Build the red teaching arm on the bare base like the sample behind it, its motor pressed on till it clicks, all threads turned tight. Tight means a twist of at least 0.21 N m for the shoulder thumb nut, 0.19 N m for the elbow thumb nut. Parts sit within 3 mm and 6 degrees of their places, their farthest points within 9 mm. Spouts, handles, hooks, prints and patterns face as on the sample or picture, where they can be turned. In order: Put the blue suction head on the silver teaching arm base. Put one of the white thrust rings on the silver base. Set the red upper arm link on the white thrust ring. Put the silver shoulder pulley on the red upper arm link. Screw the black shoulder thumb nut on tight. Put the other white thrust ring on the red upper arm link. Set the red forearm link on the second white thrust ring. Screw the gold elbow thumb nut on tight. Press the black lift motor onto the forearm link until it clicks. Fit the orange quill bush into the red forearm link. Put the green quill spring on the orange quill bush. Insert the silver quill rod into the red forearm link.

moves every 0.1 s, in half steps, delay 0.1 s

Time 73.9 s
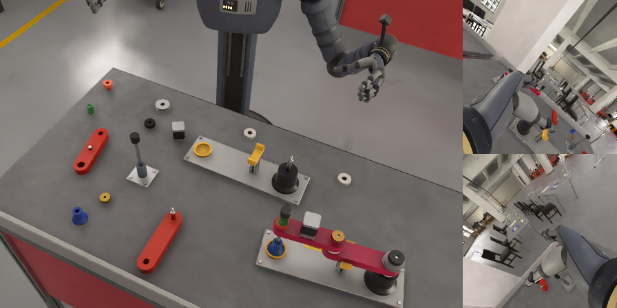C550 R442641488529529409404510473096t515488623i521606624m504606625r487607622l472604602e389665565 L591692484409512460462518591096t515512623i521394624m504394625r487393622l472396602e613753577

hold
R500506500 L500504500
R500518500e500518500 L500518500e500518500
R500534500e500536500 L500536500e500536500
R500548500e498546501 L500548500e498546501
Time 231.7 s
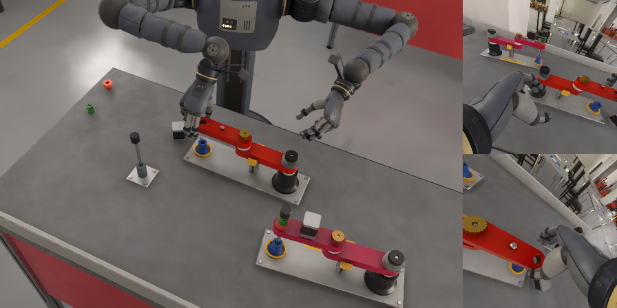C550 R491733473500600500452500412068t514504624i524587625m507587626r490540566l479539559e428678528 L566733478423564493490500600056t515489624i524418626m506418625r490460566l478460559e653704567

R496500491
R497500492t503508500
hold
hold
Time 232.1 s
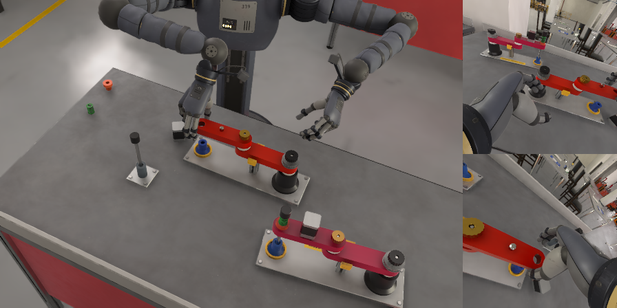C550 R490733472500600500452500412067t514506624i524587625m507587626r490540566l479539559e428678528 L566733478423564493490500600056t515489624i524418626m506418625r490460566l478460559e653704567

hold
R504500507
R508500516
R506498513t503505500
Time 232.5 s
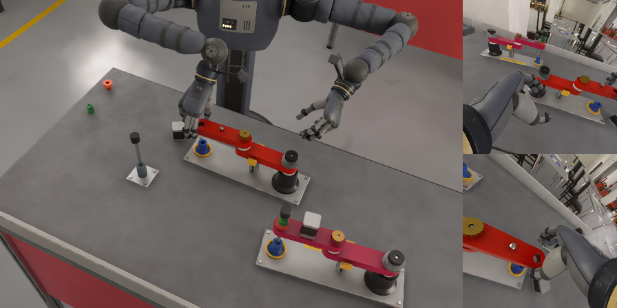C550 R490733473500600500452500412065t514508624i524587625m507587626r490540566l479539559e428678528 L566733477423564493490500600056t515489624i524418626m506418625r490460566l478460559e653704567

R503498505
R501500502t501500500
Rt499496500
R500498500t498504500i500495500m500496500
R503488501500492500500i500494500m500490500
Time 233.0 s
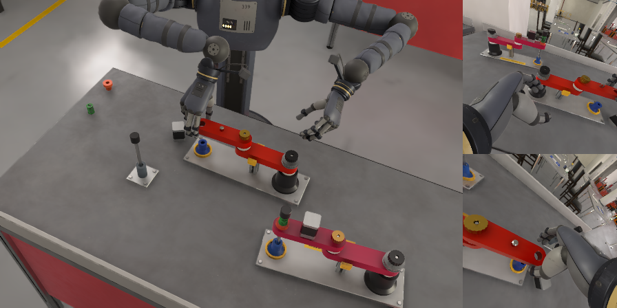C550 R491733474500600500452500412062t517510624i524587625m507587626r490540566l479539559e428678528 L566733477423564493490500600056t515489624i524418626m506418625r490460566l478460559e653704567

R509476499500480500500t499505500i500494500m500495500
R522466493500466500500t500499500i500495500m500494499e494484509
R536460486500456500500t500502500i500498500m500498499e501484504
R556462480500446500500t501516498i499493500m499491498r500500498l500500499e512492497
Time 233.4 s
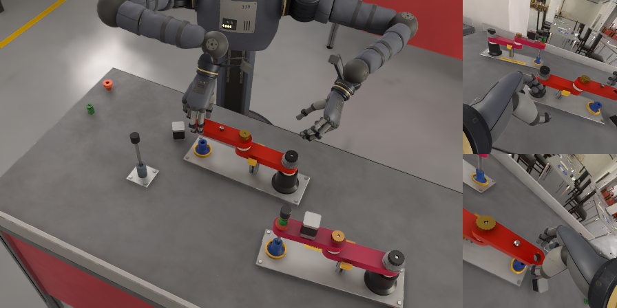C550 R494727473500600500469500405050t515514624i524579625m507579625r490540566l479539559e428675529 L566733477423564493490500600056t515489624i524418626m506418625r490460566l478460559e653704567

R573470473500436500500t500502500i500498500m500499500r500501500l500500501e519504490
R580480472500434500500t500510499i499493500m500495500r500500499l500500499e530512483
R578488470500434500500t499494501i500501500m500503501r500500501l500500501e533518481
R573500473499436498500e536524479
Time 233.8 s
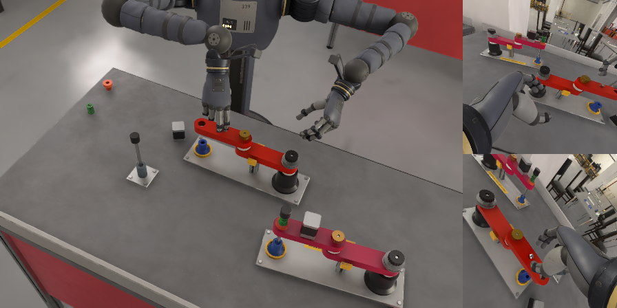C550 R510721468499600501516501401036t515523624i523573625m506574625r490540565l478539559e434677526 L566733477423564493490500600056t515489624i524418626m506418625r490460566l478460559e653704567

R564512477499440498500
R542520484499450498500
R519526492499462498500
R506526498499472498500
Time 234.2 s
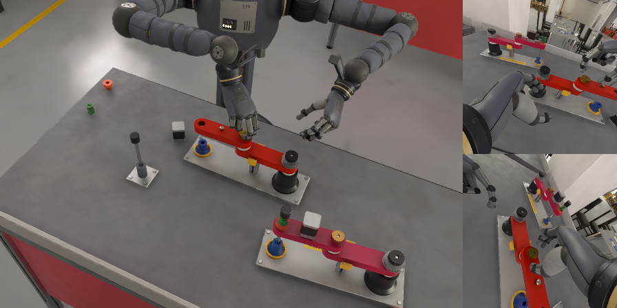C550 R522723463499600500552500414044t515517625i523576625m506577625r490540566l478539560e438682523 L566733477423564493490500600056t515489624i524418626m506418625r490460566l478460559e653704567

R500522500500480500500
R500512500500488500500
hold
hold
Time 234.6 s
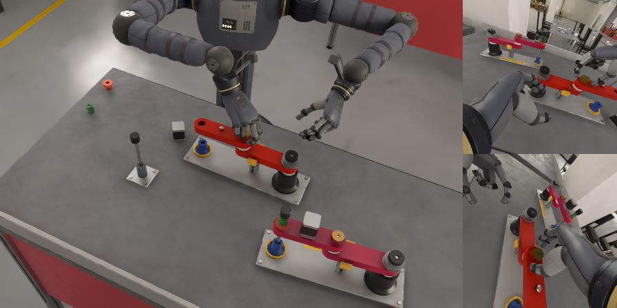C550 R522728463500600500565500424045t515517625i523576625m506577625r490540566l478539560e438687522 L566733477423564493490500600056t515489624i524418626m506418625r490460566l478460559e653704567

hold
R501502502t500506500i500496500m500496500
R501504502i500495500m500495500
Rt500506500m500495500
Rt500506500i500496500m500495500
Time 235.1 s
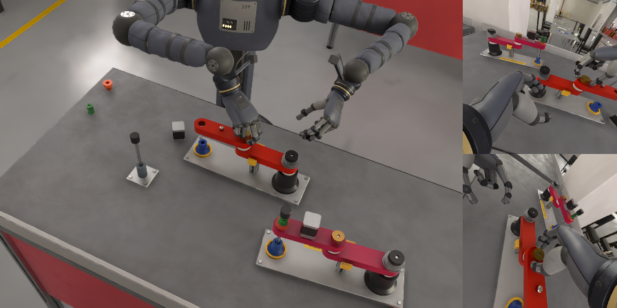C550 R523728463500600500565500424036t515522625i523572625m506573625r490540566l478539560e438687522 L566733477423564493490500600056t515489624i524418626m506418625r490460566l478460559e653704567

Ri500496500m500495500
Rt500505500i500496500m500495500
Rt500500499i500496500m500495500
Ri500496500m500498500
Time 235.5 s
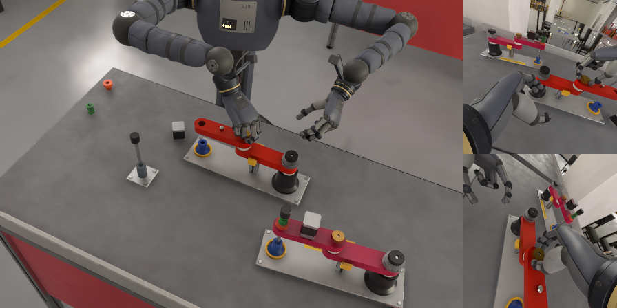C550 R522728463500600500565500424027t515526625i523568625m506567625r490540566l478539560e438687522 L566733477423564493490500600056t515489624i524418626m506418625r490460566l478460559e653704567

Ri500495500m500501500
Ri501500500m500499500
Rt502517496i499494498m500492497r500500499l501500498
R498500501500504500500t503529491i498488496m500486495r500500497l501500497
R501500502500522500500t503526492
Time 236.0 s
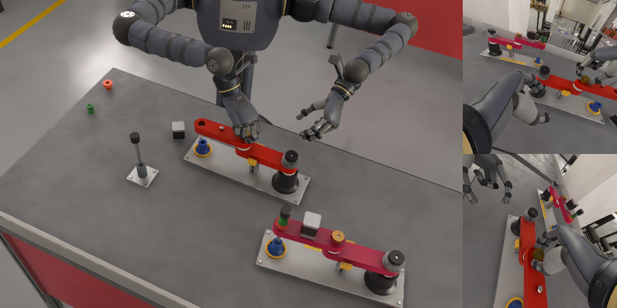C550 R523729463500600500565500424024t515527624i524565625m506566625r490540565l479539559e438687522 L566733477423564493490500600056t515489624i524418626m506418625r490460566l478460559e653704567

R501498502500540500500t503528490i498487496m499486494r500500497l501500497
R501498502500548500500t505531488i498485495m499484493r500500497e517470501
R498498501500552500500t506532487m499483492l501500498
R498498501500552500500t507535484i497483493m499481491r500500497l500500498
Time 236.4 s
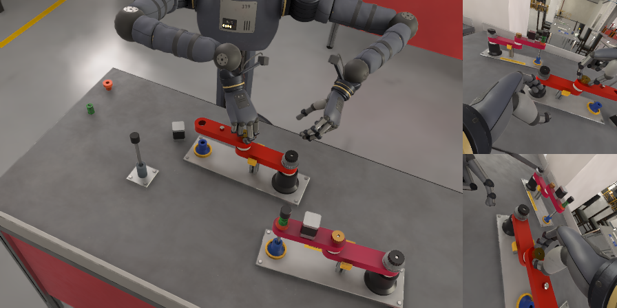C550 R523728463500600500540500408022t513528624i524564625m506566625r490540561l479539556e440683522 L566733477423564493490500600056t515489624i524418626m506418625r490460566l478460559e653704567

R498498501500550500500t507538482i496482492m499479490l500500498
R498498501500550500500i496481493r500501497l500500498
R498498501500552500500t507537483l500501498e542478499
R498498501500552500500r500501498
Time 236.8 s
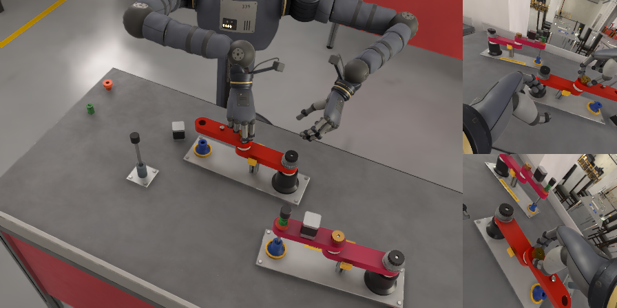C550 R523729463500600500503500400022t513529624i524564625m508566625r490540558l479539553e446680522 L566733477423564493490500600056t515489624i524418626m506418625r490460566l478460559e653704567

R498498501500548500500
R496498501501530502500t510538482r500501499l500501499
hold
R496498501500502500500
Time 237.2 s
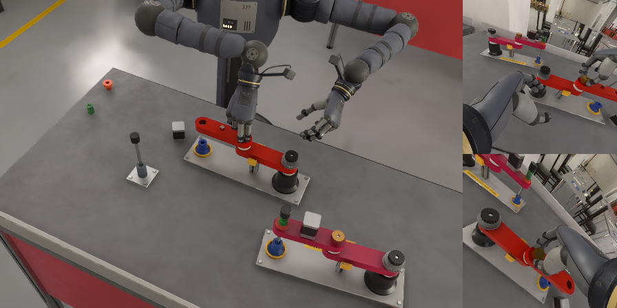C550 R523729463500600500475500403022t511528624i524564625m508566625r490541557l478541552e454677521 L566733477423564493490500600056t515489624i524418626m506418625r490460566l478460559e653704567

Rt511538482r499501499l500501499
R497498502500502500500
R497498502500516500500
R496498501500530500500
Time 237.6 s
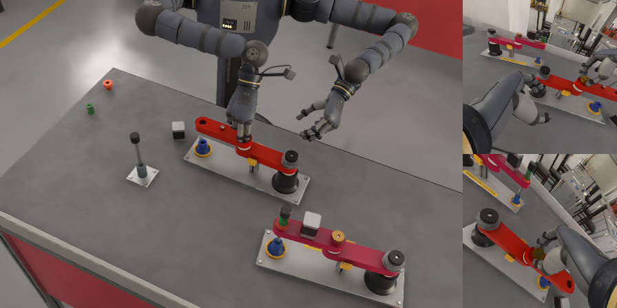C550 R523728463500600500471500404022t512528624i524564625m508566625r490542556l478542551e456677521 L566733477423564493490500600056t515489624i524418626m506418625r490460566l478460559e653704567

R497498502500536500500
R497498502500538500500t512538482r500501500
R496498501501538502500
R497498502501536502500e536518496
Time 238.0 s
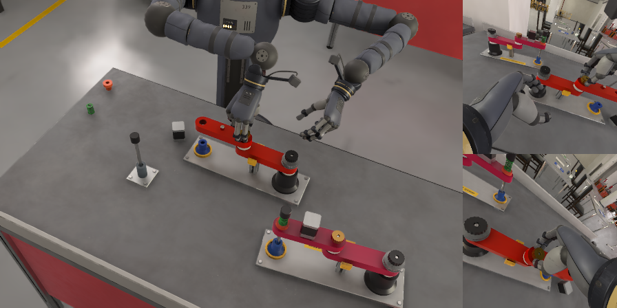C550 R523728463500600500446500416022t512528624i524564625m508566625r490543556l478542551e463677521 L566733477423564493490500600056t515489624i524418626m506418625r490460566l478460559e653704567

R495498503500524500500
hold
Rt512538482m497477489
hold
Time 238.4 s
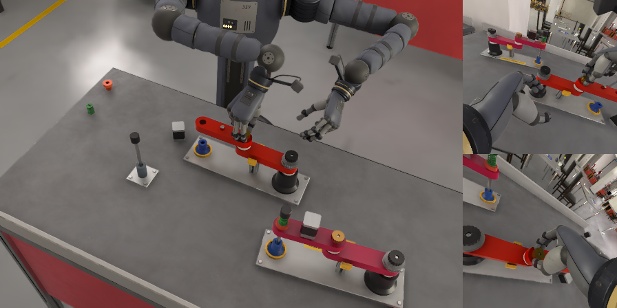C550 R523728463500600499438499421022t514528624i524563625m509566625r490543556l478542550e466679520 L566733477423564493490500600056t515489624i524418626m506418625r490460566l478460559e653704567

R495498503502504499500
R495498503502516499500
R495500503501530502500
R497500502501538502500
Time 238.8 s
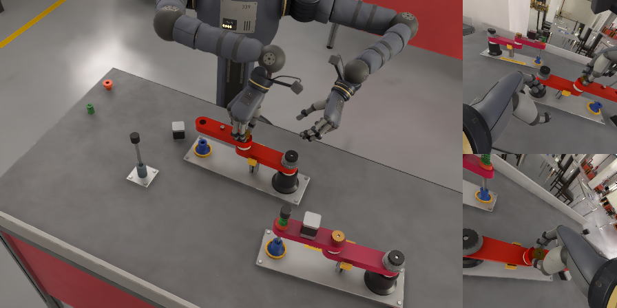C550 R523728463500600500430500429022t514528624i524563625m510566625r490543556l478542550e469680520 L566733477423564493490500600056t515489624i524418626m506418625r490460566l478460559e653704567

R496498505500536500500
R496498505500524500500t514539481m495476488
hold
hold
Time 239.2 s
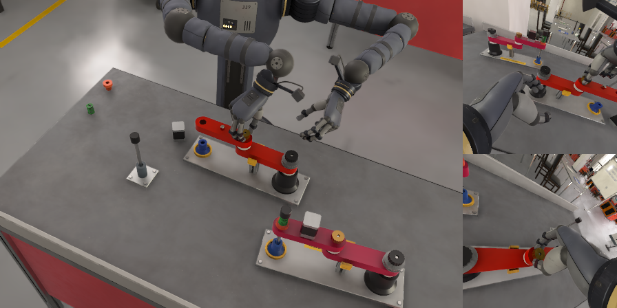C550 R523728463499600499419499441022t512529624i524563625m510567625r490543556l478542550e474681521 L566733477423564493490500600056t515489624i524418626m506418625r490460566l478460559e653704567

hold
R496500505502516499500
R496500505502528499500t515539481i497483493
R496498505502534499500
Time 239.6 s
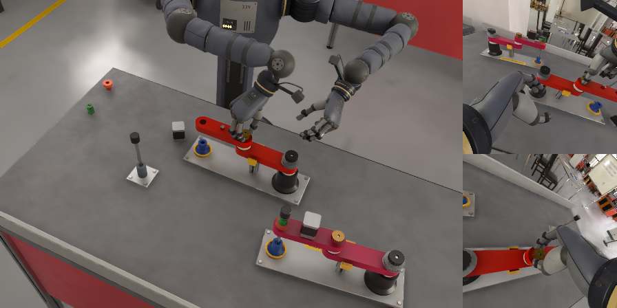C550 R523728463500600499415500447022t513528624i524563625m510567625r490543556l478542550e476682521 L566733477423564493490500600056t515489624i524418626m506418625r490460566l478460559e653704567

R494498506502532499500
R496500508500520500500
R496500508500510500500t516539480m495475487
hold
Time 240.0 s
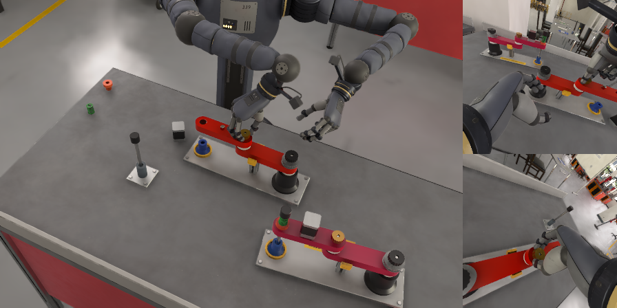C550 R523728463500600499408499462021t513528624i525562625m510567625r490543556l478542550e482683522 L566733477423564493490500600056t515489624i524418626m506418625r490460566l478460559e653704567

hold
R496498505503518501500
R496498505503532501500
R497500507502526499500
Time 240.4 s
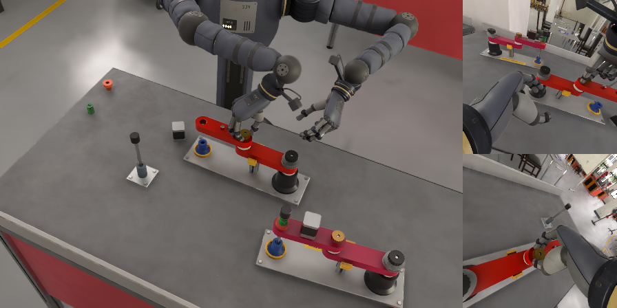C550 R523728463500600500404499472021t513528624i525562624m510567625r490543556l478542550e487685523 L566733477423564493490500600056t515489624i524418626m506418625r490460566l478460559e653704567

hold
hold
R496498505t514530488i497488495m495478489
R498496504t505511498i499496499m498493498
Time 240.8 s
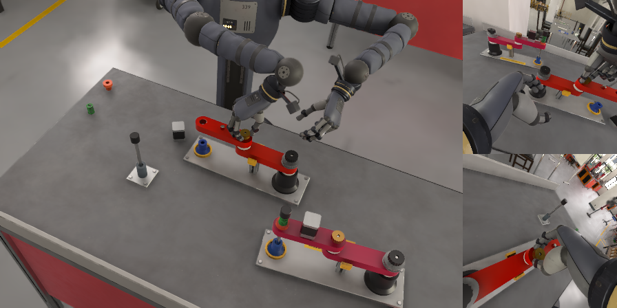C550 R523728463500600500403500476021t513528624i525561624m510567625r490543556l478542550e488685523 L566733477423564493490500600056t515489624i524418626m506418625r490460566l478460559e653704567

Rt500499500i500501500m500501500
Rt501499500i500503500m501502500
Rt501498499i500504500m501503500
Rt501497499i500504500m501504500
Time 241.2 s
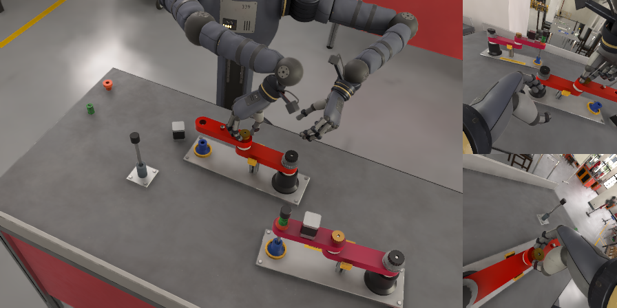C550 R522728463500600500403500477027t513525624i526564625m510569626r490543556l478542550e488685524 L566733477423564493491500600056t515489624i524418626m506418625r490460566l478460559e653704567

R500500500500500500500t501489500i500513501m499510500r500498503l501498504
R500500500t502489501i499515501m497509500r500498506l501497504
R498488501i498509500r500499504l500499504 L504494499
R499472503t501498500m497502499r500500502l500500502e503476508 L509486499
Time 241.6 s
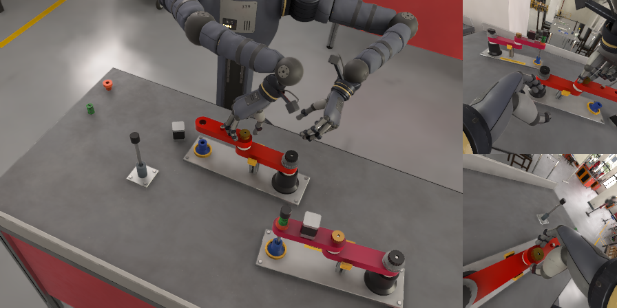C550 R523728463500600500403500477049t514515624i525578626m509579626r490541560l478540554e489685524 L566733477423564493491500600056t515489624i524418626m506418625r490460566l478460559e653704567

R499460503r500500502l500500502e509468511 L512478500
R501468502500498500500m499500500e505480508 L511476502
Rr500500502l501500502e502492503 L507484500
Rr500500502 L502494499
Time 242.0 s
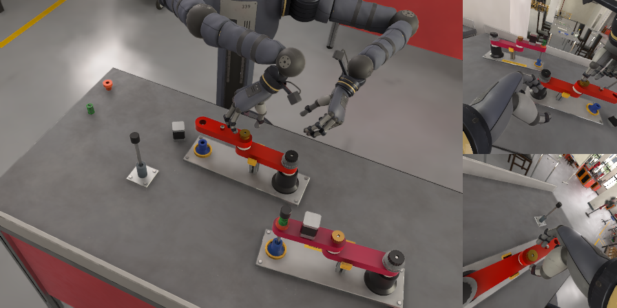C550 R523721464500600500403500476050t515515624i524579625m507580625r490541563l478540557e490680525 L568728477423564492490500600056t515489624i524418626m506418625r490460566l478460559e653703568

Rr500500502l500500502
Rr500500502l500500502
hold
R498494501494498499500r500499501
R497488502483496497500r500499501
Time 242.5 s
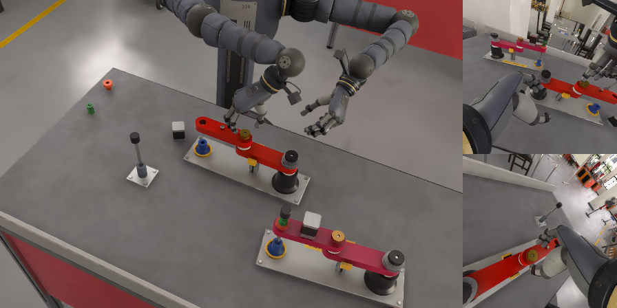C550 R523721464500600500403500476050t515515624i524579625m507580625r490541565l478540559e490680525 L568728477423564493490500600056t515489624i524418626m506418625r490460566l478460559e653703568

R492480505474492493500
R486472507465488490500
R479472509460484486500
R478476510459484484500l501499500
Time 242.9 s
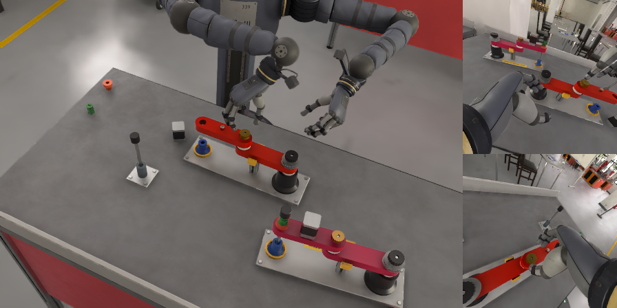C550 R521717464505598481404499471050t515515624i524579625m507580626r490540566l478540559e476674523 L568728477423564493491500600056t515489624i524418626m506418625r490460566l478460559e653703568

R478482510461486485500
R481486508465486487500e428486507
R487490506473490489500e448488508
R492494503483494492500
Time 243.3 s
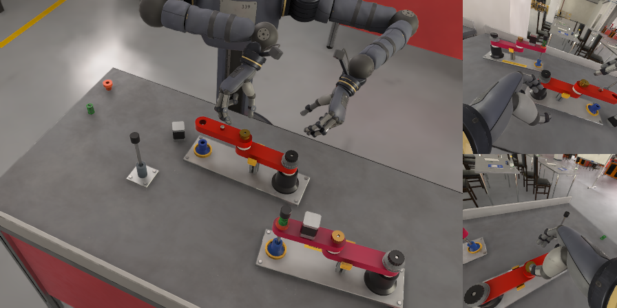C550 R517712464521585452409499459050t515515624i524579625m507580626r490540566l479539559e454670524 L568728477423564493491500600056t515489624i524418626m506418625r490460566l478460559e653703568

R497498502492496496500
hold
R500500500
R500498500500500500500
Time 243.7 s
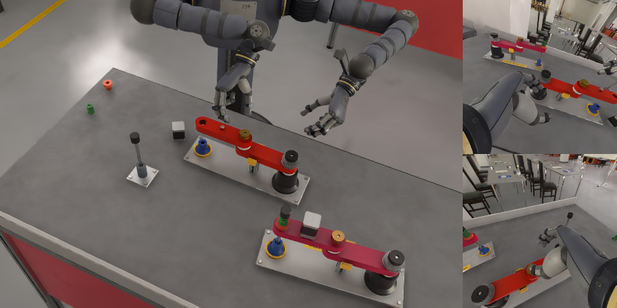C550 R516711464524582448410500457050t515515624i524579625m507580626r490540566l479539559e452670524 L568728477423564493490500600056t515489624i524418626m506418625r490460566l478460559e653703568

hold
R500500500 B497500493
B489500478
R497500502 L498498501 B480501459
R493496507 L494496506 B474501446
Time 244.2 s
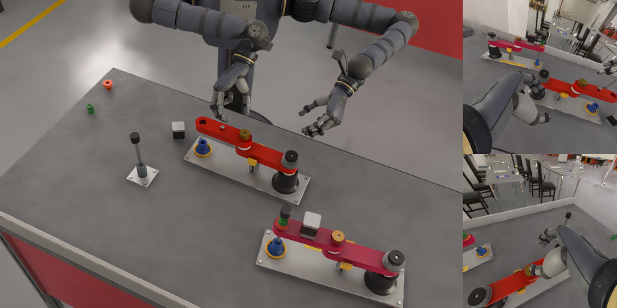C550 R511712467522582447408500461050t515515624i524579625m507580626r490540566l479539559e447670533 L563729478423564496495500600056t515489624i524418626m506418625r490460566l478460559e650703565

B473501444
L498498501 B475501450
B482501463
B491500482
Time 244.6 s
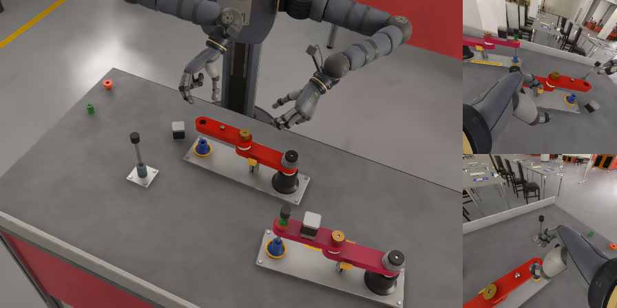C550 R488711483514582444403500476050t515515624i524579625m507580626r490540566l479539559e436670555 L542728485424564508511500599056t515489624i524418626m506418625r490460566l478460559e643703555

R504502495 L502502496 B499500491
L504502495 B501500485
L502502499 B501500478
L497500502 B500500483
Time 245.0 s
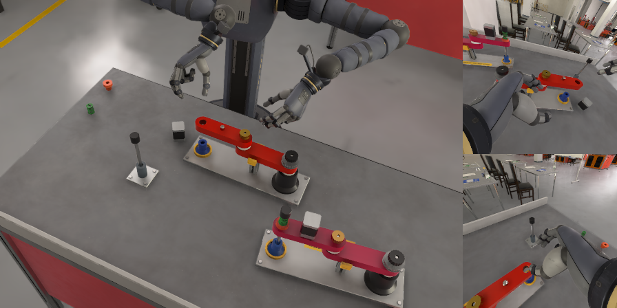C550 R484711484511582444402500480050t515515624i524579625m507580626r490540566l479539559e435670558 L537728484424564511515500599056t515489624i524418626m506418625r490460566l478460559e641703553

L498498504
hold
hold
hold
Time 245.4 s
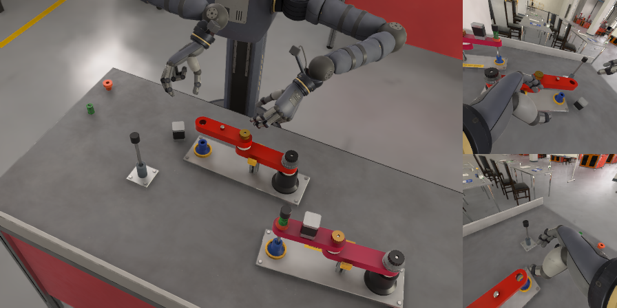C550 R479711486510582443401500483050t515515624i524579625m507580626r490540566l479539559e433670561 L533728484424564514518500598056t515489624i524418626m506418625r490460566l478460559e639703549

hold
hold
hold
hold
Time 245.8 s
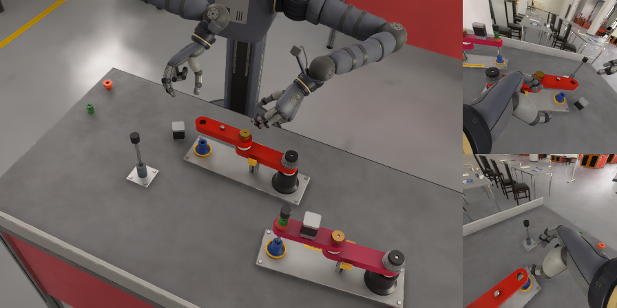C550 R479711486510582443401500483050t515515624i524579625m507580626r490540566l479539559e433670560 L533728484424564513518500598056t515489624i524418626m506418625r490460566l478460559e639703549

hold
R498502501t500499500i500501500 L500498500
R494514509497500499500t500496500i500504500m500503500 L506490501500498500500
R489530519494500499500 L513482498500494500500
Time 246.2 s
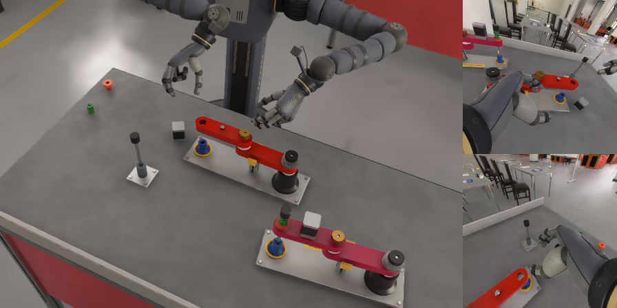C550 R479712486510582443401500483051t515514624i524579625m507580626r490540566l479539559e432670561 L533728484424564513517500598056t515489624i524418626m506418625r490460566l478460559e639703550

R484550530492502498500 L527480497500490500500
R480566535489502498500 L543482496500488500500
R480576535489502498500e469534504 L564496492500484500500
R481580534489502498500e475534502 L582512490500480500500
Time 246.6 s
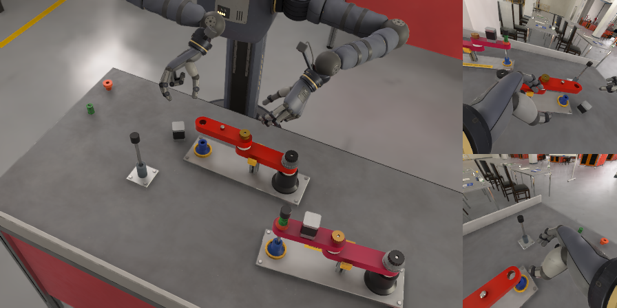C550 R476722491510578438401500484057t515511624i524583625m507582625r490540566l479539559e427675561 L539724483423564508511500599056t515489624i524418626m506418625r490460566l478460559e641702554

R485584529489502498500e472566497 L591526488500478500500
R487586523490502499500e474604493 L591534488500478500500
R489576512492502498500e479606497 L579534489499478498500
R494560502492500498500e487588502 L566526491501480497500e506494527
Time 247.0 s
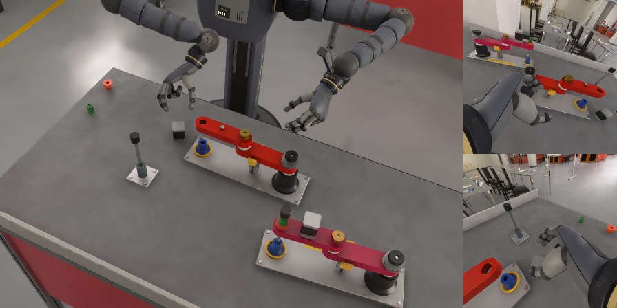C550 R472740497510572432401500485057t515511624i524583625m507583625r490540566l479539559e421690561 L558729480423564496495500600056t515489624i524418626m506418625r490460566l478460559e647699567

R498540497e496558501 L549516494502486499500e508492526
R501524497e498530501 L534508497500490500500
R501510497 L518504498500494500500
L504500499
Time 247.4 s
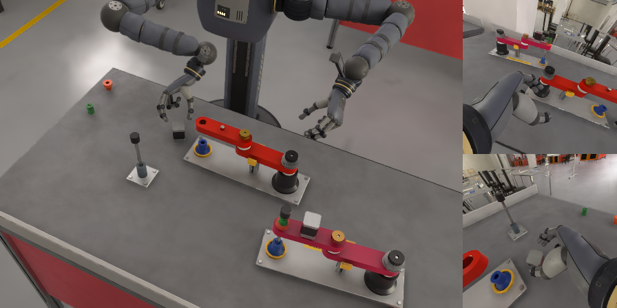C550 R471749497511570429401500485057t515511624i524583625m507583625r490540566l479539559e419704561 L569733478425564487483500599056t515489624i524418626m506418625r490460566l478460559e649698574

R500500500
hold
R500502500t500505500i500496500m500496500
R500518493497502499500t500506500i500495500m500495500
R500532488t500506500i500495500m500495500
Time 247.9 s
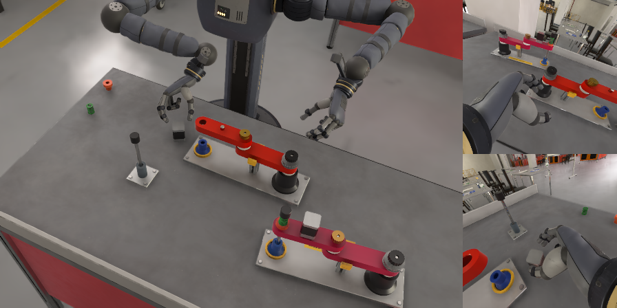C550 R471750497511570429401500485053t515513624i524580625m507580626r490540566l479539559e419705561 L570733478425564486482500598056t515489624i524418626m506418625r490460566l478460559e649698574

R502534489t500504500i500495500m500495500
R501526490t500504500i500495500m500495500e503524501
R501516494i500496500m500495500e499524503
R501506497t500503500i500496500m500495500e498520504
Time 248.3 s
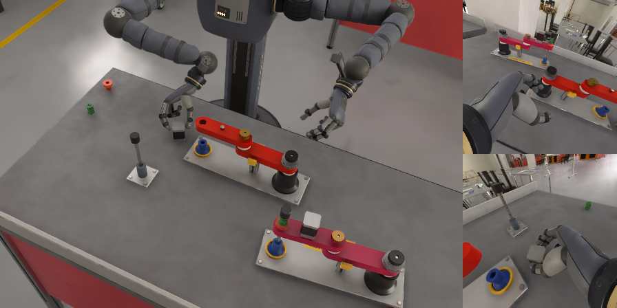C550 R472757494510569428401500486042t515518624i524575625m506575626r490540566l479539559e421709561 L570733478425564486482500598056t515489624i524418626m506418625r490460566l478460559e649698574

R500502500t500503500i500496500m500495500
Rt500504500i500496500m500497500
Rt500499500i500496500m500500499
Rt500508499m500495499
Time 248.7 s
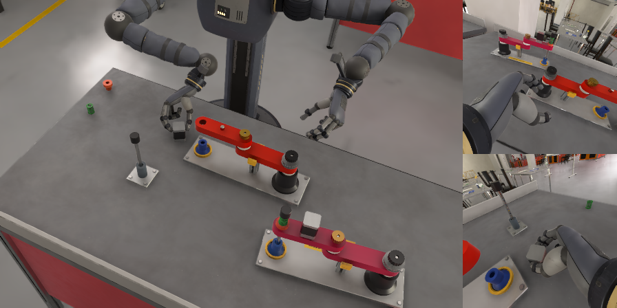C550 R472757494510569428401500486036t515519624i524570625m507571625r490540566l479539559e421712561 L570733478425564486482500598056t515489624i524418626m506418625r490460566l478460559e649697574

Rt502524494i499490498m499488496r500500497l500501498
Rt504539486i498483495m499481493l501500497
Rt504541483i498481493m499480491r500500497l501500497
Rt504541483i497479493m499478491r500500497l501500497
Rr500500497
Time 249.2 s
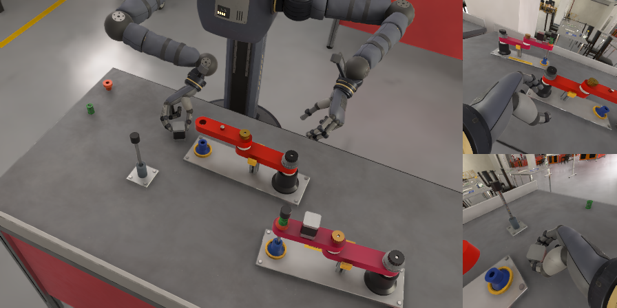C550 R472757494510569428401500486032t515523624i524569625m507569625r490540563l479539556e420712561 L570733478425564486482500598056t515489624i524418626m506418625r490460566l478460559e649698574

Rr500500497l500500498
R500498500r500500497l500500498
R500482500500494500500e490502507
R499460498500488500500r500501498l500501498e480502513
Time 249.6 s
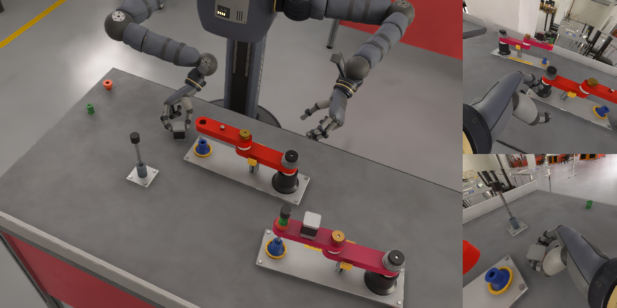C550 R472756494511569429401500484032t515523624i523569625m506569625r490540559l479539553e420712561 L570733478425564487482500598056t515489624i524418626m506418625r490460566l478460559e649698574

R499434498500480500500e470480517
R502414496500472500500e463454520
R509406492500470500500r500501499l500501499e469446518
R516404487499468498500e473446518
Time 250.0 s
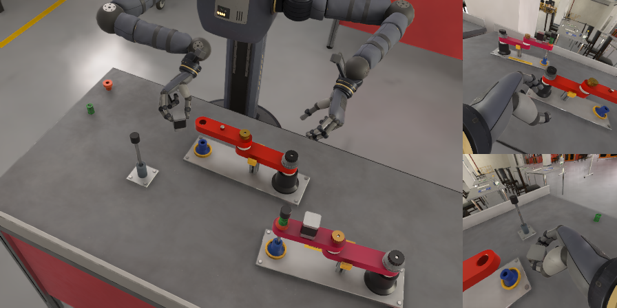C550 R473739493524569432406500466032t515523624i523569625m506569625r490541557l479541552e413704565 L570733478425564486482500598056t515489624i524418626m506418625r490460566l478460559e649697574

R521406481499468498500e479448516
R526412478498466501500r499501499l500501499e490454511
R536418471498466501500e498460504 Le498498501
R545424466500466500500e509464496
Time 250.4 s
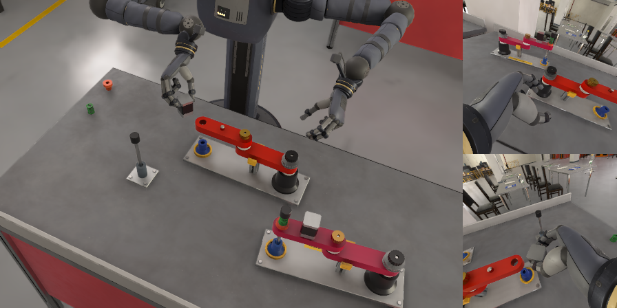C550 R480720488541569440417500444032t515523624i523569625m506569625r490542556l478542551e410694568 L570733478425564486482500598056t515489624i524418626m506418625r490460566l478460559e649698574

R551436462500466500500r500502499
R556452458499466498500
R561468455499466498500
R562486452500466500500e534500475
